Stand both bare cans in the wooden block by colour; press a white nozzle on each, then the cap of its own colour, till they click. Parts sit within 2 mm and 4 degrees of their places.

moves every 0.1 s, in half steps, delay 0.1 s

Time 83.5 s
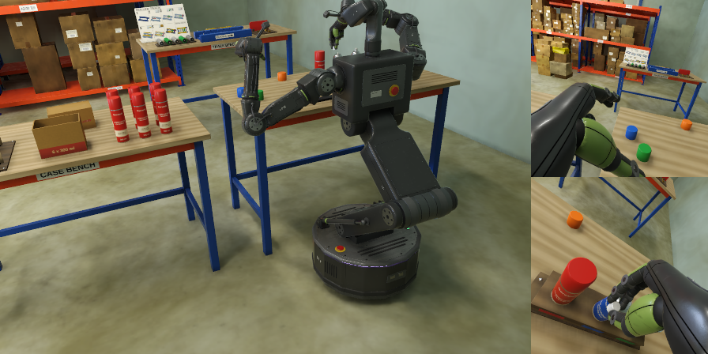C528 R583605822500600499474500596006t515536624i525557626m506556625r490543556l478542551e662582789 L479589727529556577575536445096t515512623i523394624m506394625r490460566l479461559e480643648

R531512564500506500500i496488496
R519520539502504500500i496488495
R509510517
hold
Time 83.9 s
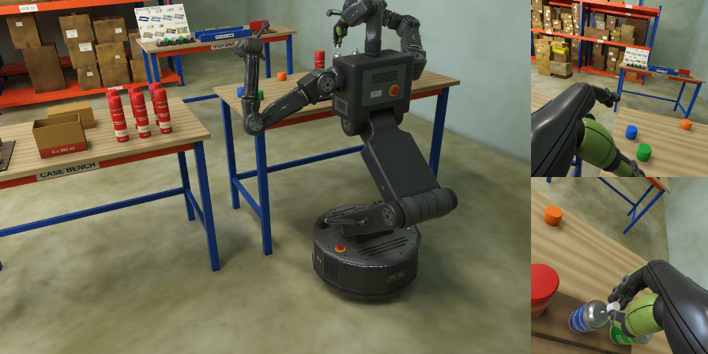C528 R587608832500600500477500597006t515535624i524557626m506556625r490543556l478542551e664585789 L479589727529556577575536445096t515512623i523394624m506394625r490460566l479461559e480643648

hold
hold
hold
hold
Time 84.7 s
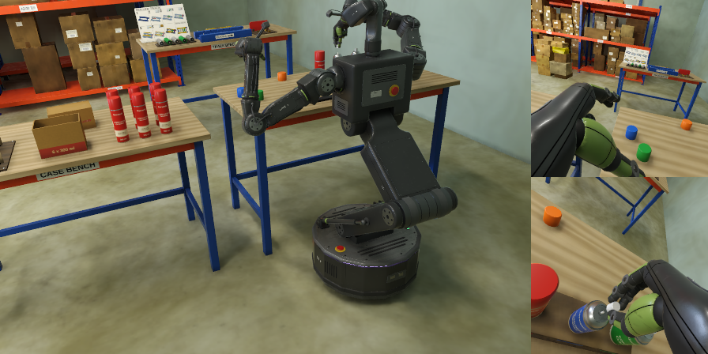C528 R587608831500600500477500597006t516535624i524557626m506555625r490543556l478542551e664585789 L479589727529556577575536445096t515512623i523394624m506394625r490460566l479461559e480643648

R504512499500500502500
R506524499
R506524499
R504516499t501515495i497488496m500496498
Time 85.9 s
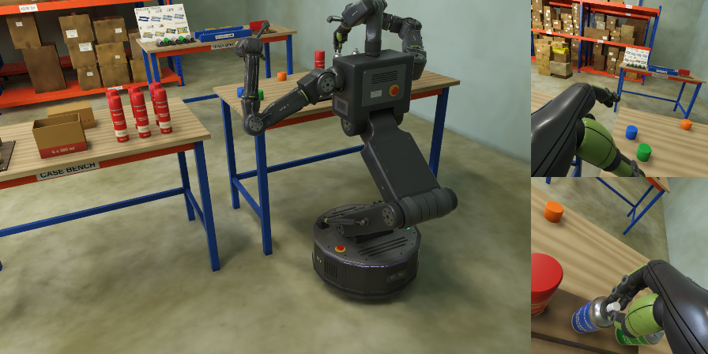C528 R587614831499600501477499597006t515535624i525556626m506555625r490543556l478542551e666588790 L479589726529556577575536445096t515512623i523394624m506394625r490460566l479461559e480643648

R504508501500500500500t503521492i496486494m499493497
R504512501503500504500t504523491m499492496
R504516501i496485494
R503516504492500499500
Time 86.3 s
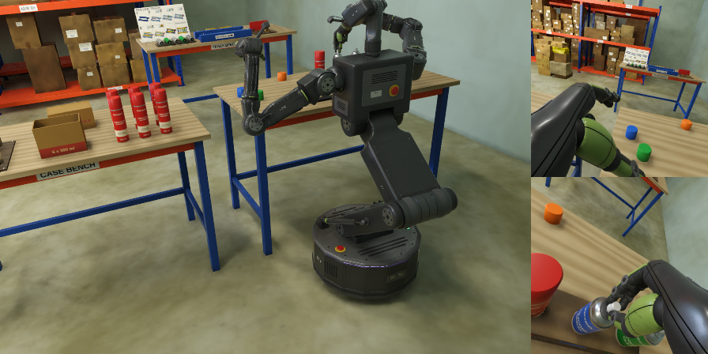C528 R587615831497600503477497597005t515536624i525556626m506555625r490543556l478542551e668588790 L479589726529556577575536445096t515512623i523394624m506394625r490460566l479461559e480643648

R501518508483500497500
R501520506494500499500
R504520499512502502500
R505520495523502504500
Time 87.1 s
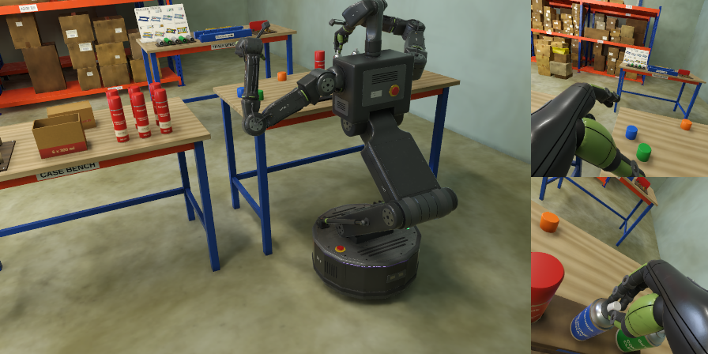C528 R587615831495600507477492597006t515536624i523557626m506555624r490543556l478542551e669589790 L479589726529556577575536445096t515512623i523394624m506394625r490460566l479461559e480643648

R503502506491500495500
R505500503
hold
Rt503522491i497483493m500493497
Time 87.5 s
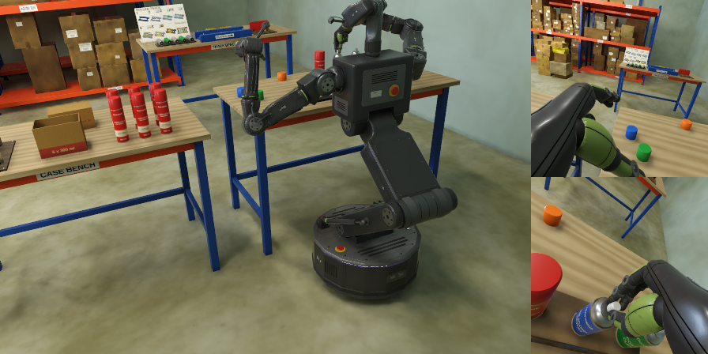C528 R587615831496600504477496597006t515536624i523557626m506555624r490543556l478542551e668589790 L479589727529556577575536445096t515512623i523394624m506394625r490460566l479461559e480643648

hold
R502504500
R502508500502500500500
R502512500
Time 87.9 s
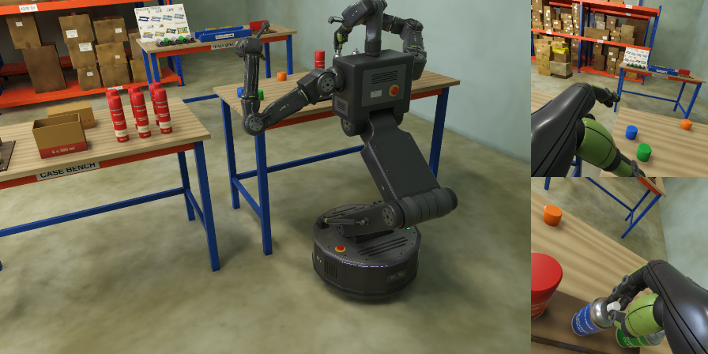C528 R587615831496600505477495597005t515536624i524557626m506555624r490543556l478542551e668589790 L479589727529556577575536445096t515512623i523394624m506394625r490460566l479461559e480643648

R503514504491500497500e492500501
R501516508483500495500e482498503
R503518506495500497500e496500501
R504518501512502502500
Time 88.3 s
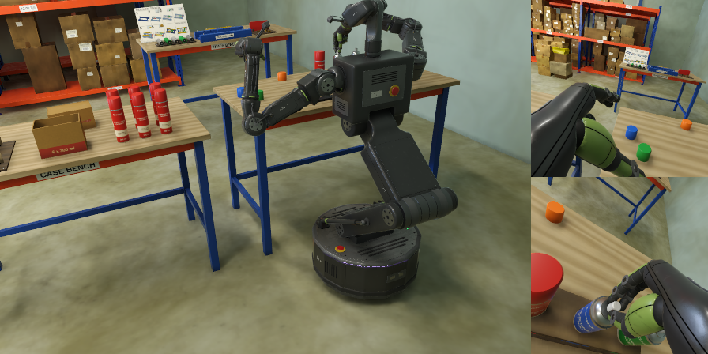C528 R587615831497600500476499597005t515535624i524557626m506554624r490543556l478542551e667588790 L479589726529556577575536445096t515512623i523394624m506394625r490460566l479461559e480643648

R506520497523502506500m500495498
R506520497521500505500
R505520503504500499500
R501518508485500494500
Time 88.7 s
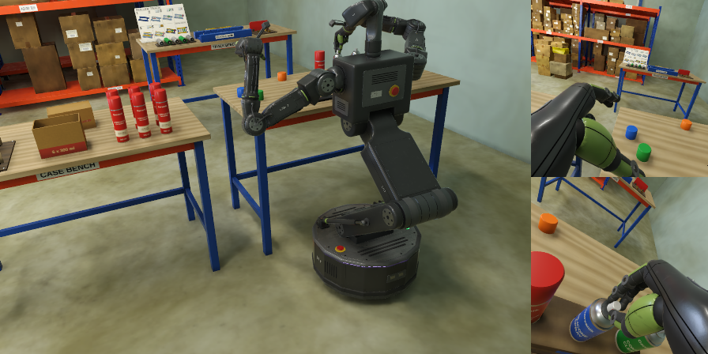C528 R587615831494599513477486596005t515536624i524557626m506555624r490543556l478542551e671589789 L479589726529556577575536445096t515512623i523394624m506394625r490460566l479461559e480643648

R501508508483500495500
R503500504
R504500501
hold
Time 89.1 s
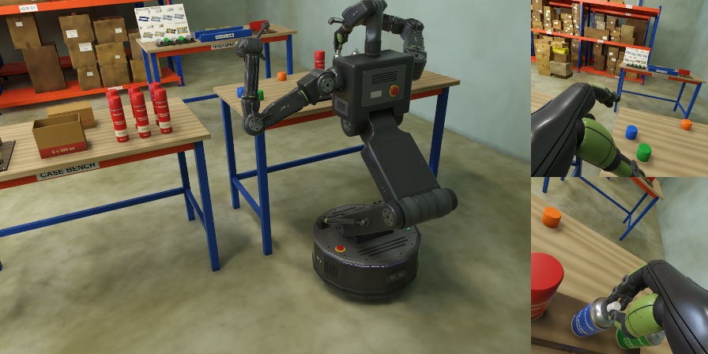C528 R587615831496600506477493597005t515536624i524557626m506555625r490543556l478542551e669589790 L479589727529556577575536445096t515512623i523394624m506394625r490460566l479461559e480643648

Rt503522492i496482492m500494497
hold
Rt502516495i496487495m500495498
R502500502t501506499i498496499m500498500
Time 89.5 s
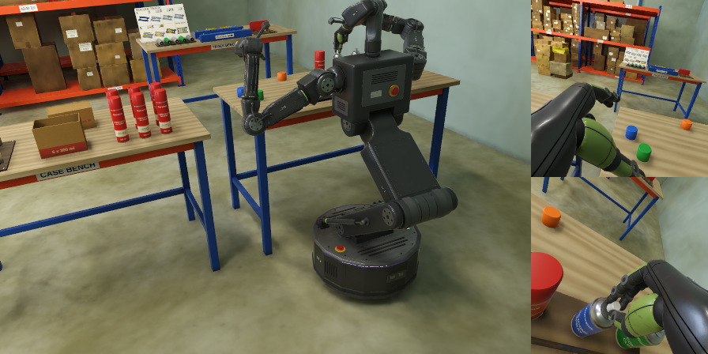C528 R587615831496600506477493597005t515536624i526556626m506555625r490543556l478542551e669588790 L479589727529556577575536445096t515512623i523394624m506394625r490460566l479461559e480643648

Rt500499500i499502500m500501500
R502500502t500497499i500504500m500503500
Rt500496499i500505500m500505500
R502496502t500485499i500517499m500517500r500498504l501498502
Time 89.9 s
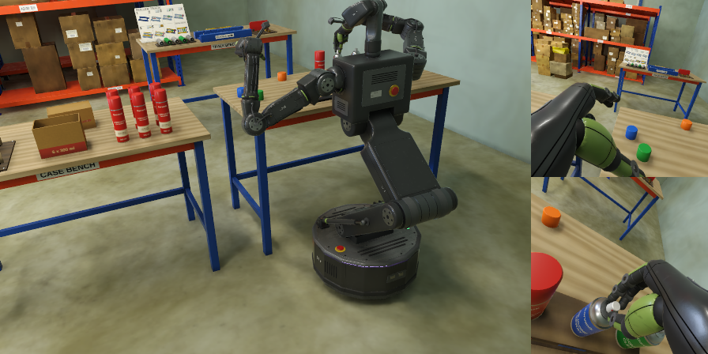C528 R587615831496600506477493597012t515532624i525561626m506558625r490543556l478542551e669589790 L479589727529556577575536445096t515512623i523394624m506394625r490460566l479461559e480643648

R502488500t500487500i499514499r500499504l501497503
R502476500t500492500i499509499m500510500r500498507l500499504
R502468500i499501500r500500504l500499503
R502458500r500500504
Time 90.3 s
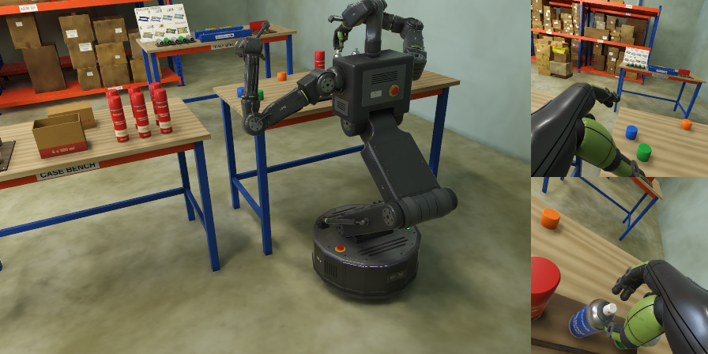C528 R587611831496600506477493597037t515521624i524573625m506572625r490541562l478540555e668587789 L479589727529556577575536445096t515512623i523394624m506394625r490460566l479461559e480643648

R502454500r500500502l501500502
R504470499t500500501r500500502l501500502
R504490499r500500502
Rl500500502
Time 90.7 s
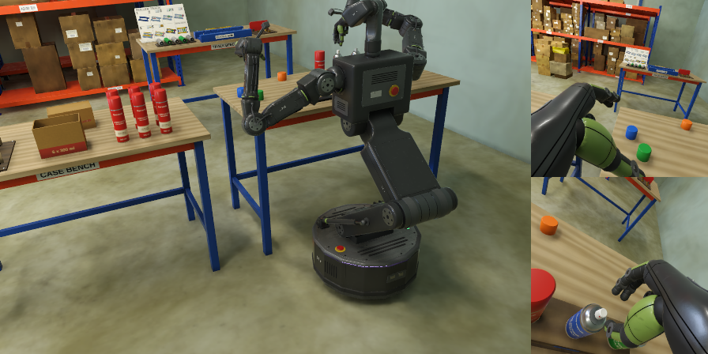C528 R587605831496600506477493597037t515521625i524573626m506572625r490541565l479539558e666584789 L479589727529556577575536445096t515512623i523394624m506394625r490460566l479461559e480643648

Rr500499501
hold
Rt515507500i501510500m500505502r500499501
Rt540525493i502533496m500522504r500498515l501498505
Rt551546477i502553486m500556495r497523547l497506529
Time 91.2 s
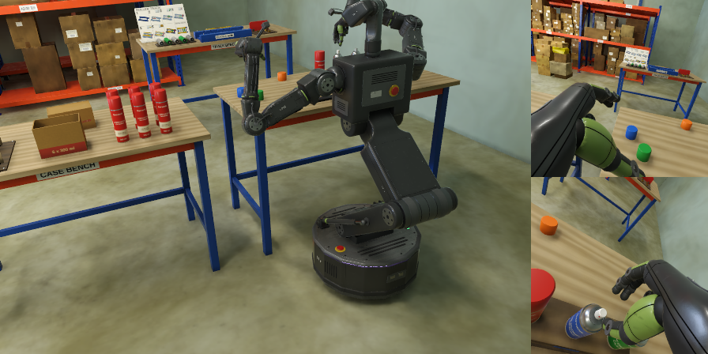C528 R587605831496600506477493597039t531528625i525584626m506579628r490539569l479539560e666584789 L479589727529556577575536445096t515512623i523394624m506394625r490460566l479461559e480643648

Rt537560461i502556474m498570479r493574549l487541545
Rt503562455i501534479m498555474r493604514l476575526
Rt489541468i500516487l481573500
R502498500t486519486i500507493m500509491r499538478l496543485
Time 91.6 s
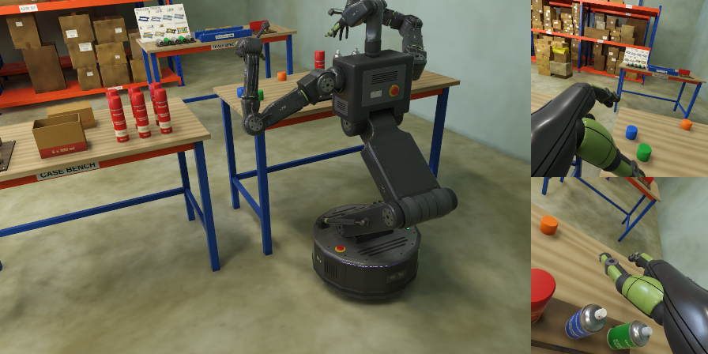C528 R587605831496600506477493597031t564598577i527638602m504650605r483635607l458605599e666584789 L479589727529556577575536445096t515512623i523394624m506394625r490460566l479461559e480643648

Rt492505498r500510490l502513491
R502500502t496502500i500503496l502507494e502494498
R499512504508496497500i500502498m500501499
R494526511517492493500l501504496
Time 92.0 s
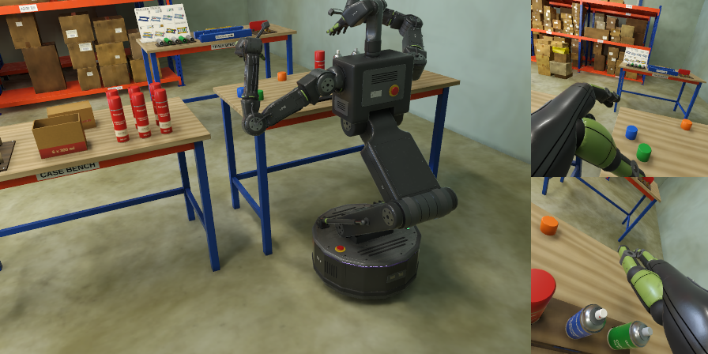C528 R587606832497600508476491597030t556604575i527643597m505653602r483644597l460621587e667584788 L479589727529556577575536445096t515512623i523394624m506394625r490460566l479461559e480643648

R488540516525486490500
R487546518529484489500l500501499
R487552518530484487500
R485552521530484487500
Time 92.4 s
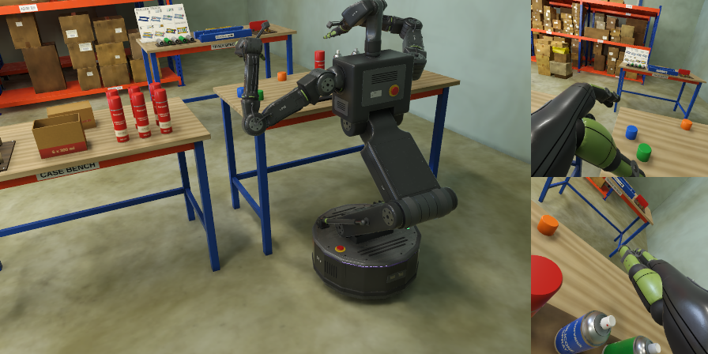C528 R584615836504596528464475590030t555604574i527644596m505654602r483645597l460623585e667588790 L479589727529556577575536445096t515512623i523394624m506394625r490460566l479461559e480643648

R485552521531484489500
R487554518529484489500e501522506
R492556513521490492500
R497556507512494496500
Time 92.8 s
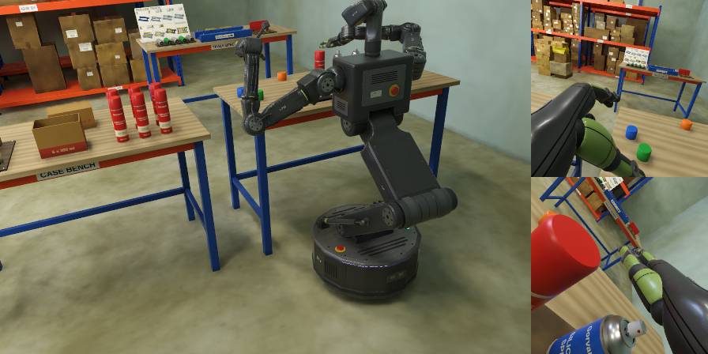C528 R581627841507588547452462579030t555604574i527644596m505654602r483645597l460623585e667594792 L479589727529556577575536445096t515512623i523394624m506394625r490460566l479461559e480643648

R500544502
R502530500
R502516500
R502512500
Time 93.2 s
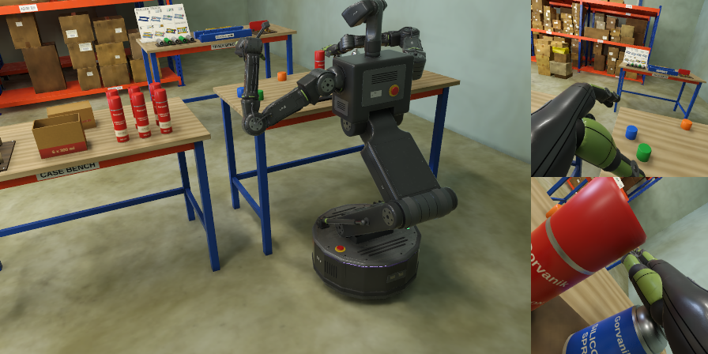C528 R581635841507587549451461578030t555604574i527644596m505654602r483645597l460623585e667598792 L479589727529556577575536445096t515512623i523394624m506394625r490460566l479461559e480643648

R502510500
R502514500
R504524501500500500500
R504534501
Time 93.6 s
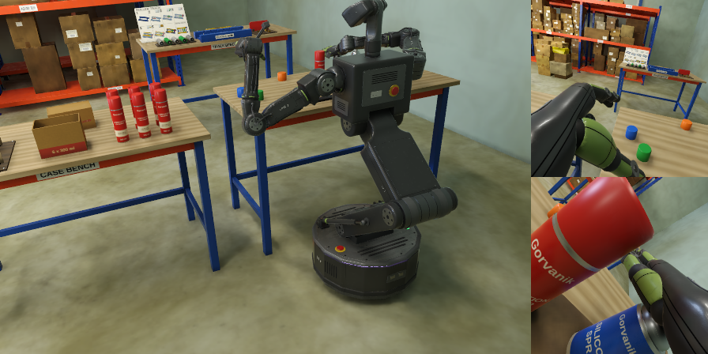C528 R581635841507587549451460577030t555604574i527644596m505654602r483645597l460623585e667599793 L479589726529556577575536445096t515512623i523394624m506394625r490460566l479461559e480643648

R506542501
R507548503e500516502
R507546503
R507542503
